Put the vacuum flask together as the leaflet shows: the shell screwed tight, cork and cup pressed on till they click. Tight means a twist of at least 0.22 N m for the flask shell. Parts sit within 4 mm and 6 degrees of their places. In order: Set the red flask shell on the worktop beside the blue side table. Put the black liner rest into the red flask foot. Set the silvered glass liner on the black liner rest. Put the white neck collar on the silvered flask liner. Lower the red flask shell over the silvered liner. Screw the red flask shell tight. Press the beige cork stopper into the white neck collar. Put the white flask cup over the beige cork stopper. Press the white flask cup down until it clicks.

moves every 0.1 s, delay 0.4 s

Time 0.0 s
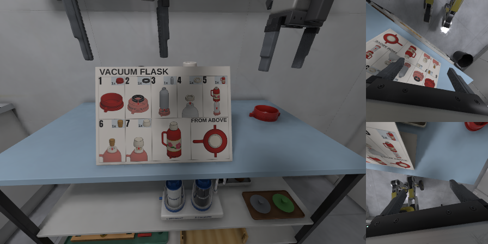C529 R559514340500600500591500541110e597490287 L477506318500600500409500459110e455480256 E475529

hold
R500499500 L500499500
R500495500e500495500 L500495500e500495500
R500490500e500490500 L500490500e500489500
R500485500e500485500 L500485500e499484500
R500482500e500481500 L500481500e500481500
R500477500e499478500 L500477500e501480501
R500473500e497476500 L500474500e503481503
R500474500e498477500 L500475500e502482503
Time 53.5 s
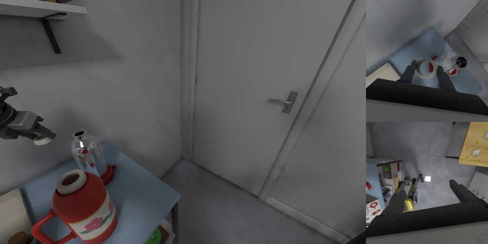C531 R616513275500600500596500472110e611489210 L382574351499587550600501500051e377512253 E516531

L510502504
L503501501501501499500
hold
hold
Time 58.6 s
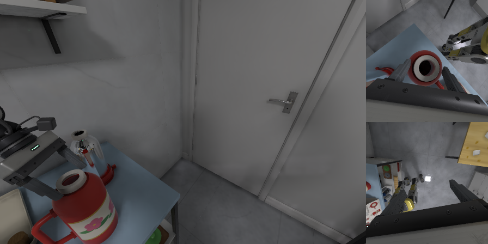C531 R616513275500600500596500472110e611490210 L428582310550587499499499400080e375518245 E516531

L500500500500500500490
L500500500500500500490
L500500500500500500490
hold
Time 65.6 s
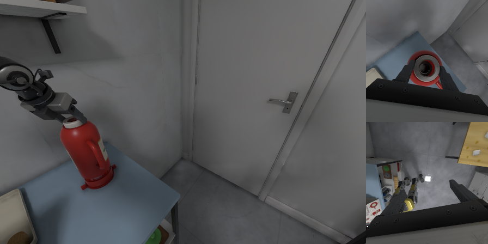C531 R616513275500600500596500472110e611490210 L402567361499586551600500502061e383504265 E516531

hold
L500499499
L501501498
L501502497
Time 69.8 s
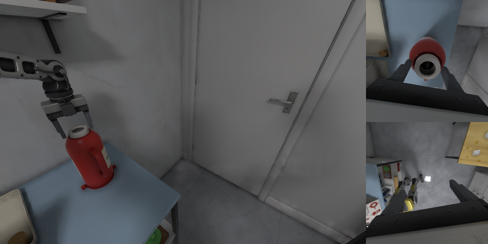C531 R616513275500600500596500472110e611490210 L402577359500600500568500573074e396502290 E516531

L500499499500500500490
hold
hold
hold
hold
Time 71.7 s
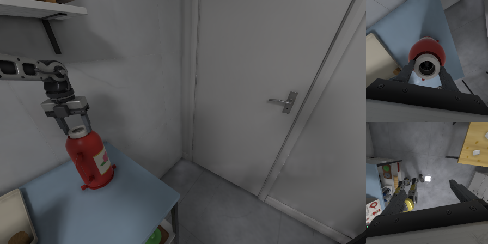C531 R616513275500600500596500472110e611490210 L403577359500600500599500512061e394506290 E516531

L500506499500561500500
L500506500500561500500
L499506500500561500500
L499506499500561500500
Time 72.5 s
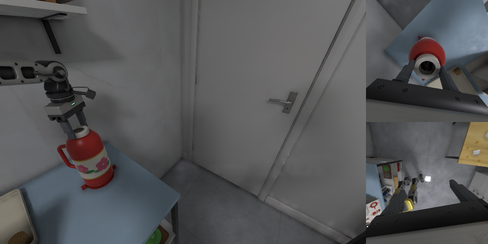C531 R616513275500600500596500472110e611490210 L403577359500600500490500400061e390512289 E516531

L500503499500548500500
L500501499500535500515
L500501499499519500500
hold
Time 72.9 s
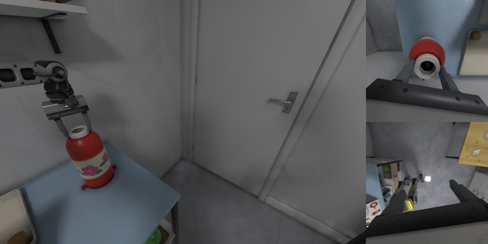C531 R616513275500600500596500472110e610489210 L403577359500600500416500445061e389515289 E516531

L500500500500501500500
hold
hold
hold
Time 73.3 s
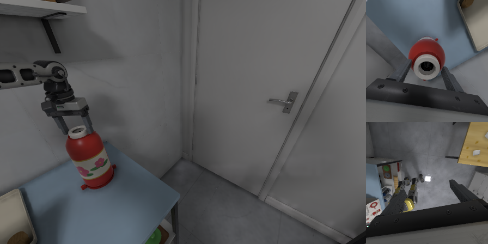C531 R616513275500600500596500472110e611489210 L403578359500600500400500495076e388516288 E516531

hold
hold
L500501500
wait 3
L500499500500488500500
L500497500500475500500
L500497501500461500500
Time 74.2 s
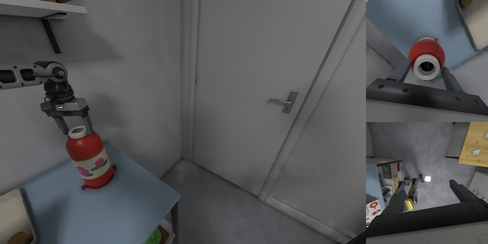C531 R616513275500600500596500472110e611489210 L403578359500600500400500496076e388516288 E516531

L500499500500450500500e500499500
L499500500500444500500
L499501500500443500500
L500500500500444500500
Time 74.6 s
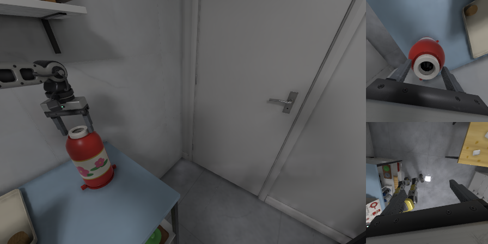C531 R616513275500600500596500472110e611489210 L403577359500600500404500472076e388515288 E516531

L501500500500444500500
L500500500500443500500
L500500500500443500500
L500500500500443500500e502496500
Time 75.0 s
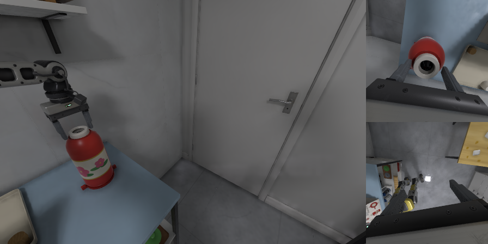C531 R616513275500600500596500472110e611490210 L402577359500600500454500411076e389514289 E516531

L500500500500444500500
L500500500500444500500
L500499500500443500500
L500500500500443500500
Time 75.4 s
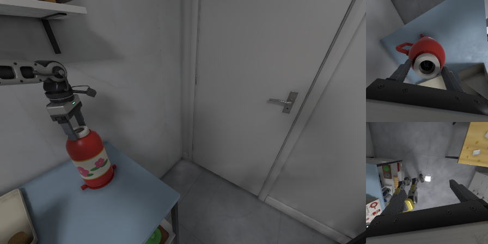C531 R616513275500600500596500472110e611490210 L402577359500600500534500406076e390511289 E516531

L500500500500444500500
L500500500500444500500
L500500500500444500500e505493501
L500500500500443500500
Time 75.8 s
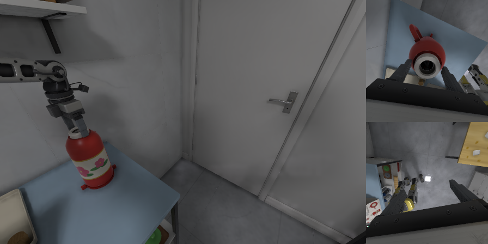C531 R616513275500600500596500472110e611489210 L403577359500600500592500462076e392508289 E516531

L500500500500443500500
L500500500500444500500
L500500500499444500500
L500500500499443500500
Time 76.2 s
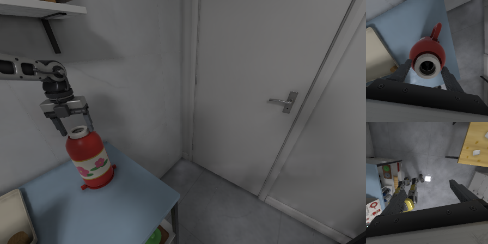C531 R616513275500600500596500472110e611489210 L402577359500600500591500541076e394505289 E516531

L500500500500443500500
L500500500500444500500
L500499500500444500500
L500500500500444500500e512491504
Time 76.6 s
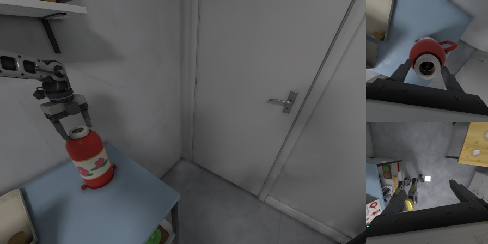C531 R616513275500600500596500472110e611489210 L402577359500600500531500595076e398500290 E516531

L501500500500445500500
L500500500500455500500
L500500500500467500460
L500500500500482500460
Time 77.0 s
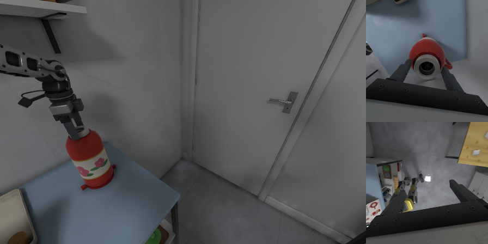C531 R616513275500600500596500472110e611489210 L402577359500600500451500587076e403495292 E516531

L500500500500494500460
L500500500500499500490
L500500500500500500490
L500500500500501500490
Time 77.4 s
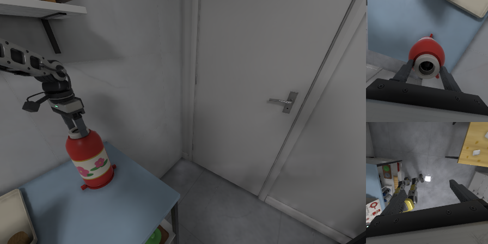C531 R616513275500600500596500472110e611489210 L403577359500600500411500545061e408492293 E516531

hold
hold
hold
hold
L500503500500511500500
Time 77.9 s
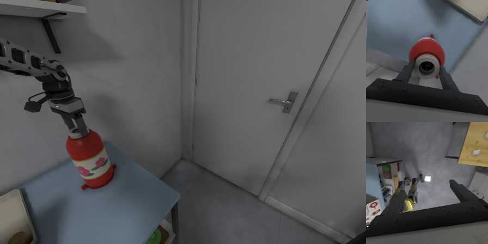C531 R616513275500600500596500472110e611489210 L403577359500600500410500543061e409492293 E516531

L500506500500525500500
L499507500500540500500
L499507500499550500500
L500507499500556500500
L500507499500557500500
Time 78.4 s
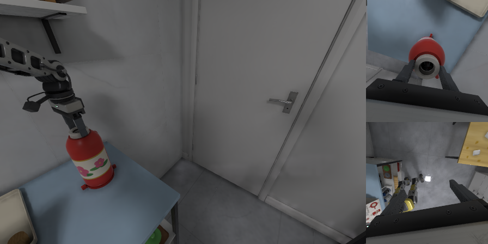C531 R616513275500600500596500472110e610489210 L403577359500600500415500553061e408492293 E516531

L500507499500557500500
L500507499500557500500
L500507499500557500500
L500508499499557500500
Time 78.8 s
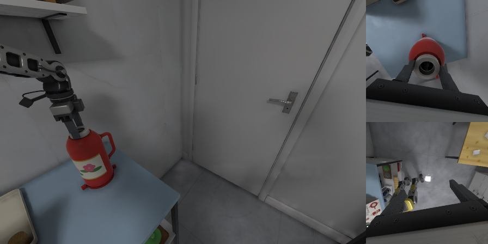C531 R616513275500600500596500472110e610490210 L402577359500600500472500596061e403496292 E516531

L500508499499557500500
L499507498499557499500
L499507498499557500500
L499507498499557500500
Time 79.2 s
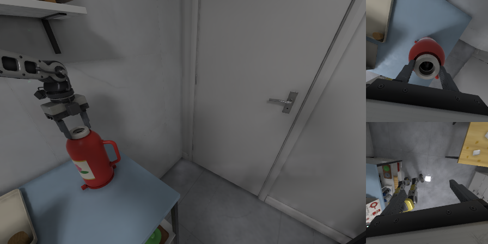C531 R616513275500600500596500472110e611490210 L403577359500600501551500586061e398500291 E516531

L499508498499557500500
L499508498499557500500
L499508498499557500500
L498508498499557500500
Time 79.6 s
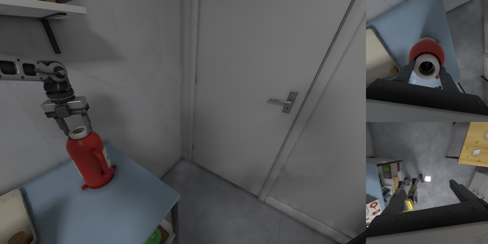C531 R616513275500600500596500472110e610489210 L403577359500600501598500521061e394505290 E516531

L498508498500557500500
L498508498500557501500e493512498
L498508498500557501500
L498508499500556501500
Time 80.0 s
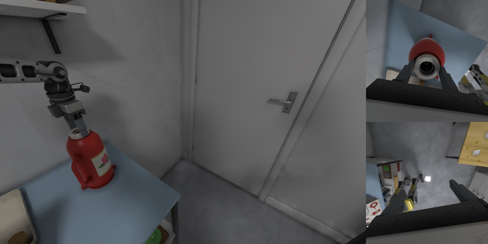C531 R616513275500600500596500472110e610489210 L403578360501600500581500442061e392509289 E516531

L498508499500556500500
L498508499500557500500
L498508499500557500500
L498508499500557500500
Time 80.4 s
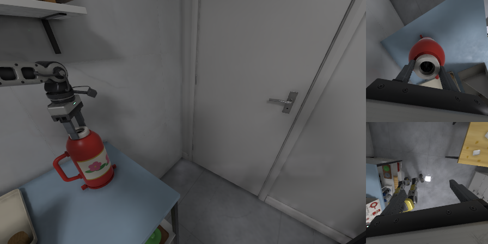C531 R616513275500600500596500472110e610489210 L403578359501600500512500401061e390512289 E516531

L498508499500557500500
L498507500500555500500
L498505500500546500500
L498503500500534500515e497506499
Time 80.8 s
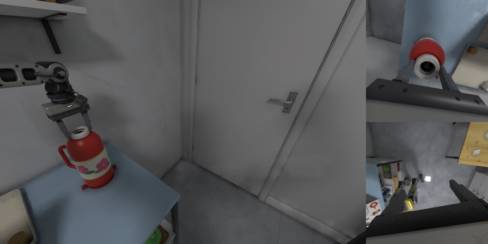C531 R616513275500600500596500472110e610489210 L403578359500600500436500423061e389514289 E516531

L499502500500518500500
hold
L500499499500501500500
hold
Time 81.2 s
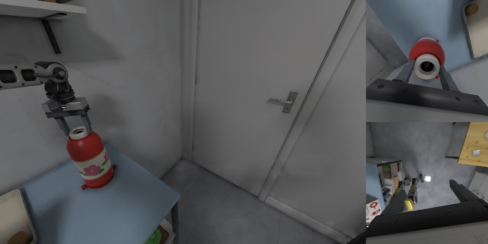C531 R616513275500600500596500472110e610489210 L403578359500600500401500485063e388515289 E516531

hold
hold
L500500500500489500500
L500499500499475500500
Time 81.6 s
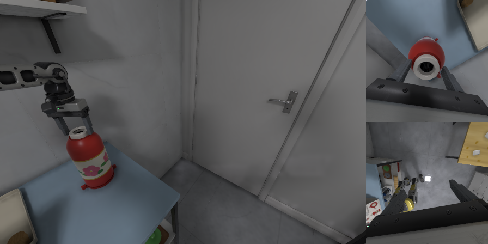C531 R616513275500600500596500472110e610489210 L402578359500600500400500495076e388516288 E516531

L500499500499460500500
L500500500500450500500
L500500500500445500500e500499499
L500500500500443500500
L500500500500443500500
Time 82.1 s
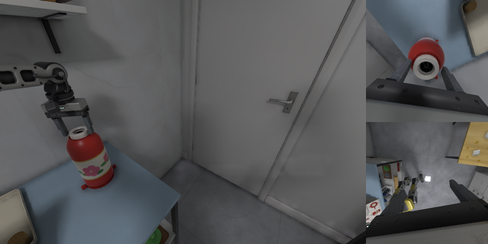C531 R616513275500600500596500472110e611489210 L402578359500600500402500478076e388516289 E516531

L500500500500444500500
L500500500500444500500
L500500500500443501500
L500500500500443501500
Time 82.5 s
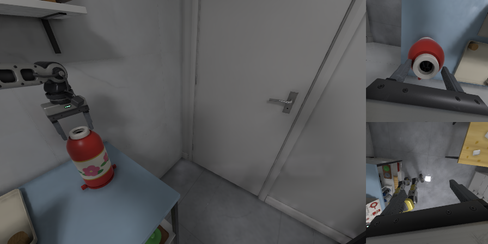C531 R616513275500600500596500472110e611489210 L402578359500600499445500416076e389514289 E516531

L500500500500444500500e502495500
L500500500500444500500
L500500500500443500500
L500500500500443500500
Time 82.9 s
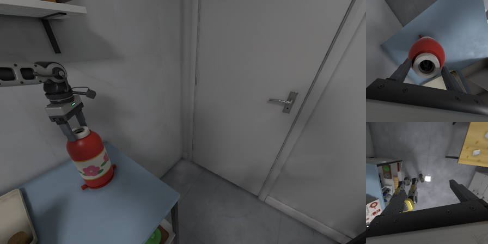C531 R616513275500600500596500472110e611489210 L402578359500600500524500403076e390512289 E516531

L500500500500444500500e504494501
L500500500500444500500
L500500500500443500500
L500500500500443500500
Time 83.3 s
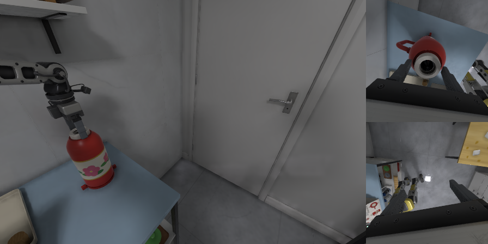C531 R616513275500600500596500472110e611489210 L402578359500600500588500452076e392509289 E516531

L500500500499444500500
L500500500499444500500
L500500500500443501500e508491502
L500500500500443501500
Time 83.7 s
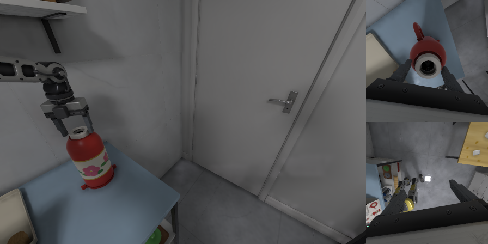C531 R616513275500600500596500472110e611489210 L402578359500600500595500532076e394506289 E516531

L501500500500444500500
L500500500500444500500
L500500500500444500500
L500500500500443500500
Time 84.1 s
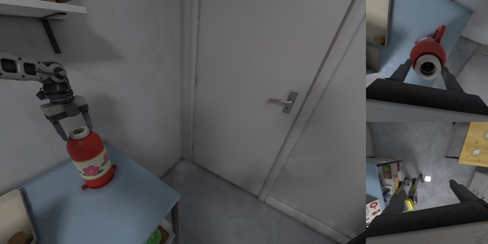C531 R616513275500600500596500472110e611489210 L402578359500600500540500592076e397501290 E516531

L500500500500445500500
L500500500499455500500
L500500500499467500460
L500500500500482500460
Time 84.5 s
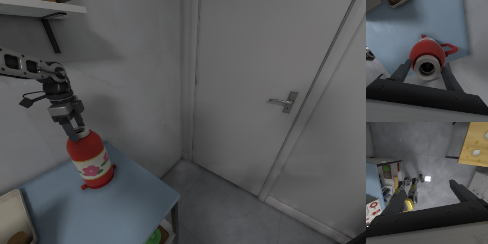C531 R616513275500600500596500472110e611489210 L402578359500600500460500592076e402497291 E516531

L500500500500494500460
L500500500500500500490
L500500500500501500490
L500500500500500500490
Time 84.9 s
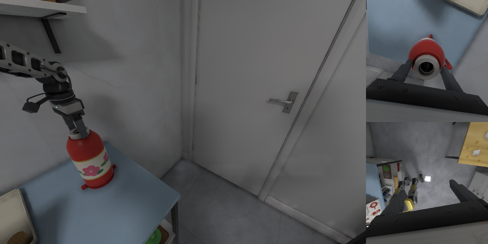C531 R616513275500600500596500472110e610489210 L402578359500600499412501547060e408493294 E516531

L500500500500500500500
hold
hold
hold
hold
